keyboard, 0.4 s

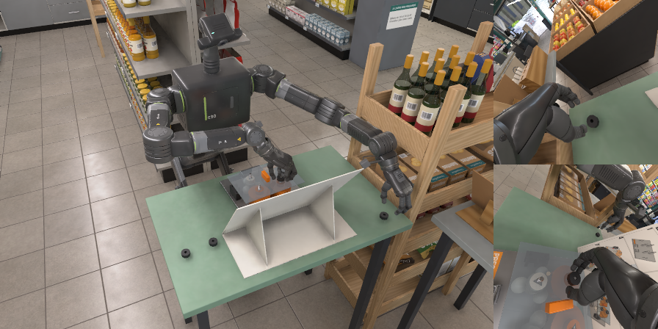R 114 894 1042, -1 100 0, 100 1 -4, 33, tips 15 23 124, 24 71 125, 7 71 125, -10 39 63, -21 39 58. L 491 925 920, 0 100 0, -57 0 82, 45, tips 15 -17 124, 23 -76 126, 6 -77 126, -10 -40 66, -22 -39 60. Base. Camera 992, -1 63 78, 100 1 0

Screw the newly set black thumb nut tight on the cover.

R> s2 q34 ring -1 1 2 L> x1
